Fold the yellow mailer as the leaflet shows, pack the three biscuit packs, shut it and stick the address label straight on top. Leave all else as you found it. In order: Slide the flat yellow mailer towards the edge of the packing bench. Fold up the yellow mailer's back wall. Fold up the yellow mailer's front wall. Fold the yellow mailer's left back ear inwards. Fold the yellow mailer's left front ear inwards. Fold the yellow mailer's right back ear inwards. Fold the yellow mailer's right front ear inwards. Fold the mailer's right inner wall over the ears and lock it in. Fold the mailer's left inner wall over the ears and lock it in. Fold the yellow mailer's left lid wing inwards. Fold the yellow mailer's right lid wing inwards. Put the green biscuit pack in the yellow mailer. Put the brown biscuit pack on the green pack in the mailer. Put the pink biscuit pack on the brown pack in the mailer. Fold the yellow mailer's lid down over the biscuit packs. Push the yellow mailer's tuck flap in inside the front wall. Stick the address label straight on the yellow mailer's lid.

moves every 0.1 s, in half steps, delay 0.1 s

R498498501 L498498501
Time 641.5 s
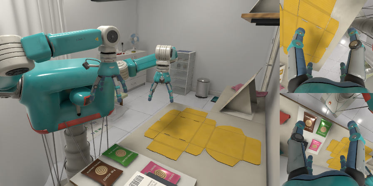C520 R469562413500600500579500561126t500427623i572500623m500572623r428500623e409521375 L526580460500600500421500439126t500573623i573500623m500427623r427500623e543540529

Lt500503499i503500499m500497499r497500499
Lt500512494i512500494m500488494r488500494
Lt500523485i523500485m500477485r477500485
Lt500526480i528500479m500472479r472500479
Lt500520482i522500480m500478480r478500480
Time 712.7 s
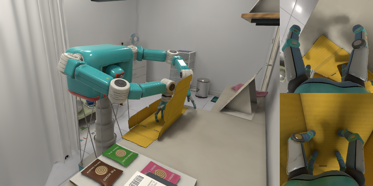C520 R538628486500600500479500598075t500455623i544500623m500544623r456500623e474571450 L574623531502600501580499440126t500581618i581500619m500419618r421500620e561553599

L430496477499450503500r497500498
L435496466503448501500
L441498457506446498500r496500498
L455500446509448499500
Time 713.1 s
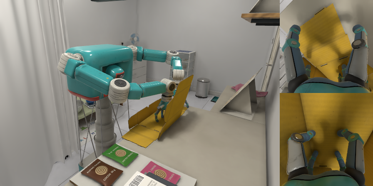C520 R537628486500600500479500598075t500455623i544500623m500544623r456500623e474571450 L560622526501600502596499473126t500581618i581500619m500419618r421500619e561554596

Rr500500501 L472500435514452500500r496500498
L486500447512466500500
L495498474504484499500
hold
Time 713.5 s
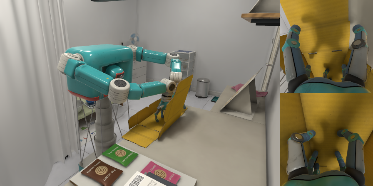C520 R537628486500600500479500598075t500455623i544500623m500544623r456500623e474571450 L553622515500599510600500502126t500581618i581500619m500419618r422500620e559556581

L506500498r493500497
Ri494500501 Lr493500496
Lr492500496
Lr491500495
Rr501500500
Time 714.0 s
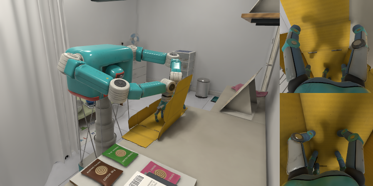C520 R537628486500600500479500598075t500455623i544500623m500544623r456500623e474571450 L553622515500599510600500503126t500581618i581500619m500419618r422500620e559556580

Ri495500501 Lr490500494
hold
Rr501500500 Lr489500494
Lr489500494
Lr489500493
Rr500500501 Lr489500493
Ri496500501 Lr488500493
L512498518496514501500r488500493
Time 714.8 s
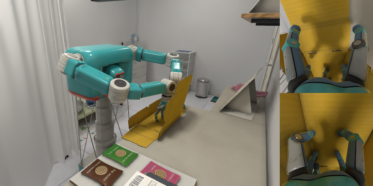C520 R537628486500600500480500598075t500455623i544500623m500544623r456500623e474571450 L554623515500599511600500503126t500581618i581500619m500419618r421500619e559556580

L524498551487538502500r488500493e514486577
L541498569485554503500
Ri496500501 L553500566489558502500r497500498
L555494562497556499500r506500504
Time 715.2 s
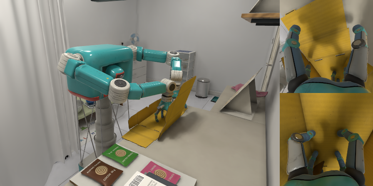C520 R537628486500600500480500598075t500455623i544500623m500544623r456500623e474571450 L558622524501600504598500479126t500581618i581500619m500419618r411500613e561554592

Ri496500501 L546488573507554496500r508500505
L523484586512542492500r508500505
L494486593513526491500r505500503
L474490596513514491500
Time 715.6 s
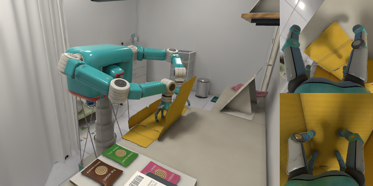C520 R537628486500600500480500598075t500455623i544500623m500544623r456500623e474571450 L567621539505600505583499444126t500581618i581500619m500419618r416500617e561550606

L465492592513510491500
Rm500500501r499500501 L451498582513508491500
L432504568513504491500
L433506530510500493500e501502494
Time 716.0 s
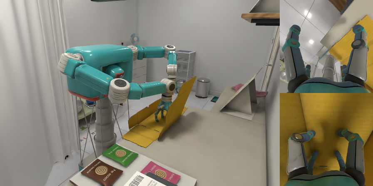C520 R537628486500600500480500598075t500455623i544500623m500544623r456500623e474571450 L559619559513598514577499437126t500581618i581500619m500419618r419500618e558545620

Ri497500501 L452506479
L487508451499500503500
Rm500501500 L519512452494500506500
Rr498500501 L538512456488496510500
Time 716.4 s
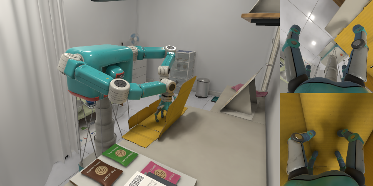C520 R537628486500600501480500598075t500455623i544500623m500544623r456500623e474572450 L550621558515597518577499437126t500581618i581500619m500419618r419500618e560547615

L540512452483488514500
L531512441481486515500
L514508434483490514500
L495504434487494509500
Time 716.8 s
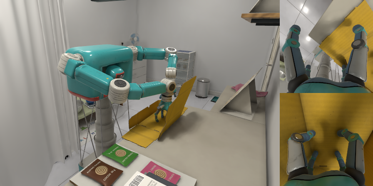C520 R537628486500600500480500598075t500455623i544500623m500544623r456500623e474572450 L557624548506600508581500442126t500581618i581500619m500419618r420500619e560550612

L480502437493498504500
L466500441
L455498450503500498500r498500498e503504438
Rr497500500 L444494465507500493500r497500498
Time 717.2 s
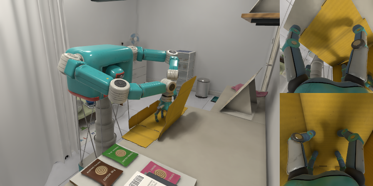C520 R537628486500600500480500598075t500455623i544500623m500544623r456500623e474572450 L553625534501600502583500443126t500581618i581500619m500419618r421500619e561554602

L436490480511500491500
L451492491508500495500r496500498
L476496497
Ri498500501r497500501 L496498501502500499500
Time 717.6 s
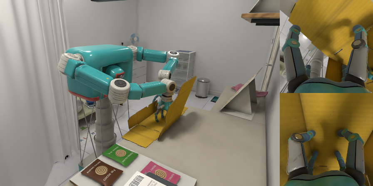C520 R537628486500600500480500598075t500455623i544500623m500544623r456500623e474572450 L541624529506600508583499444126t500581618i581500619m500419618r420500618e561554591

Lr498500499
hold
Rm500501501
hold
hold
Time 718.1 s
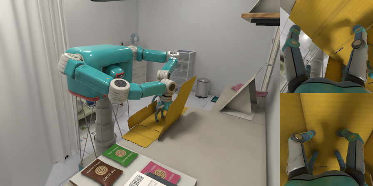C520 R537628486500600500480500598075t500455623i544500623m500544623r456500623e474572450 L541623529507599509583499444126t500581618i581500619m500419618r418500618e561554590

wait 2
Lr499500500
Rr496500501 Lr500500501
hold
Lr501500500
Lr501500500
Ri499500501 L519502504497500502500r501500500
L552504509493500507500
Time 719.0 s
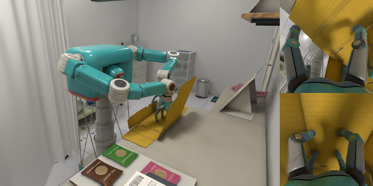C520 R537628486500600501480500598075t500455623i544500623m500544623r456500623e474572450 L541623529507599508583499444126t500581618i581500619m500419618r418500618e561554590

Rm500502500 L569506524489500509500r501500500
L569504539488500508500
R498502497 L559494550
R498478497 L551482555497500502500
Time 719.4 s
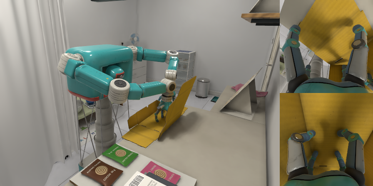C520 R537628486500600500480500598075t500455623i544500623m500544623r456500623e474572450 L553625534501600502583500444126t500581618i581500619m500419618r420500618e561554602

R499468498m500501500r496500501 L535482542
R498474501i501500500m500499500r501500500 L512490521
Rr503500499
Ri501500499
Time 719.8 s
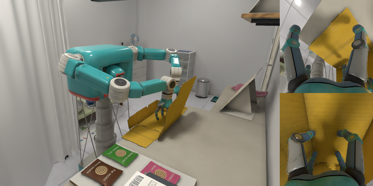C520 R537624485500600500480500598077t500455623i543500624m500546623r452500624e474570449 L560622542500600500583500444126t500581618i581500619m500419618r420500618e560551612

R498498501 L500498500
hold
hold
R497498499 L497496502
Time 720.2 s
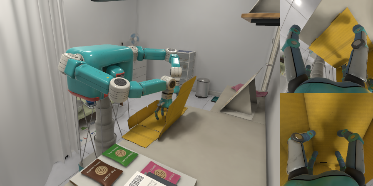C520 R537624485500600500480500598076t500455623i544500623m500545623r456500623e474569449 L560622542500600500583500444126t500581618i581500619m500419618r420500618e560551612

hold
hold
hold
R471470478500502500500t500495500i505500500m500505500r495500500 L497480495500480500500t500495503i494500503m500505503r503500502
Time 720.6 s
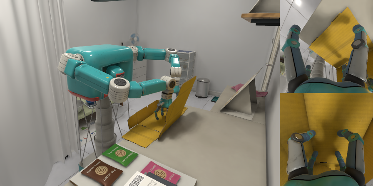C520 R537624485500600500480500598076t500455623i544500623m500545623r456500623e474570448 L560622542500600500583500444126t500581618i581500619m500419618r420500618e560551612

R444444455500504500500t500487500i514500500m500513500r486500500 L495462489500458500500t500488505i488500505m500512505r510500505
R435438437t500478500i522500500m500521500r479500500 L493452483500450500500i488500504m500512504
R438448431500498500500t500475500i526500499m500526499r474500499 L493454483500450500500t500491502i490500502m500511502r510500503
R444466422499480503500t500476495i525500495m500525495r475500495 L495456484500448500500t500495501i488500501m500512501r511500501e502476489
